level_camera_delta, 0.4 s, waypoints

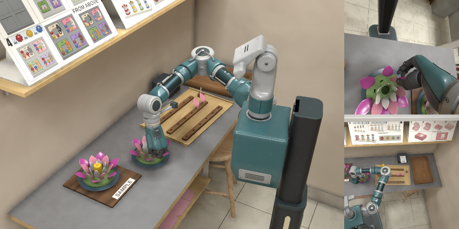R -63 1040 1285, -18 91 37, 43 41 -80, 9, tips 15 34 125, 24 58 126, 6 59 126, -10 40 63, -21 39 58. Base. Camera 1125, 0 56 83, 100 0 0

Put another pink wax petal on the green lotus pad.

R517483534500523500501t500500500i500501500m500500500r500500503l500500501 B500500500
